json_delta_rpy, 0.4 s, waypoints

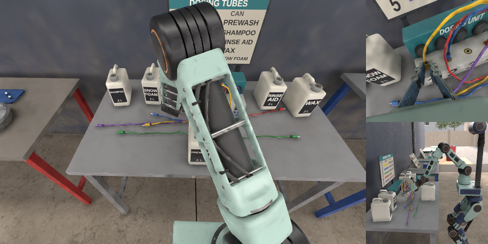R 667 154 875, 81 -11 -57, -14 -99 -1, 13. Base. Camera -1 137 1450, 66 2 -75, 3 -100 0

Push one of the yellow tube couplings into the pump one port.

{"arm": {"position": {"x": -0.1, "y": 0.0, "z": 1.0}, "rotation": {"roll": 0.0, "pitch": -0.1, "yaw": 0.0}, "grip": 0.21}}
